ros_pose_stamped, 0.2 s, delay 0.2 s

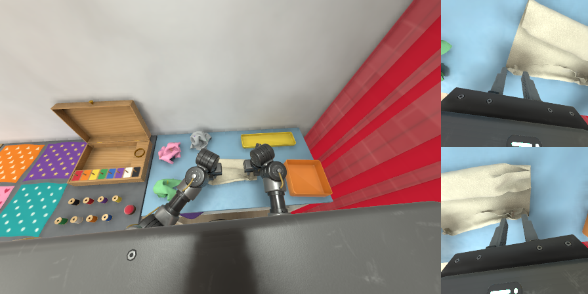R 411 -197 72, 6 0 -100, -1 -100 0, 30. L 408 20 72, 7 0 -100, -1 -100 0, 31. Base. Head -5 57. Camera 120 -6 788, 54 -5 -84, -9 -100 0
right_pose: {position: {x: 0.4111, y: -0.1966, z: 0.0718}, orientation: {x: 0.999, y: -0.004, z: 0.032, w: 0.001}}
right_gripper: {position: 0.0302}
left_pose: {position: {x: 0.4078, y: 0.0195, z: 0.0717}, orientation: {x: 0.999, y: -0.004, z: 0.034, w: 0.002}}
left_gripper: {position: 0.0314}
base: {forward: 0.0000, left: 0.0000, turn_left: 0.000}
head: {pan: -0.086, tilt: 0.995}

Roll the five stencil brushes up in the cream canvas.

right_pose: {position: {x: 0.4125, y: -0.1939, z: 0.0625}, orientation: {x: 0.999, y: -0.004, z: 0.032, w: 0.001}}
left_pose: {position: {x: 0.4074, y: 0.0185, z: 0.0627}, orientation: {x: 0.999, y: -0.004, z: 0.035, w: 0.001}}
left_gripper: {position: 0.0404}
head: {pan: -0.083, tilt: 0.996}
